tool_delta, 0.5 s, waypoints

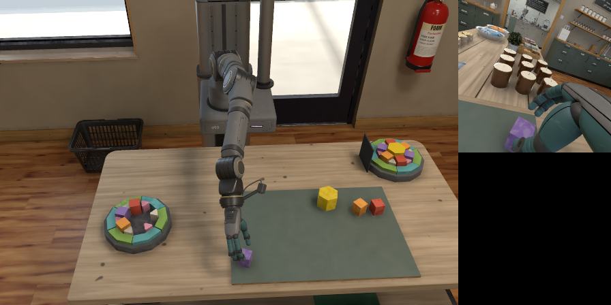R 29 911 658, 34 90 -26, -37 -13 -92, 44, tips 13 11 105, 20 68 105, 5 68 105. Base. Camera 974, -1 66 76, 100 1 0

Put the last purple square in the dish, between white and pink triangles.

R493498518500500500501t500500500i500500500m500500500 B500500500
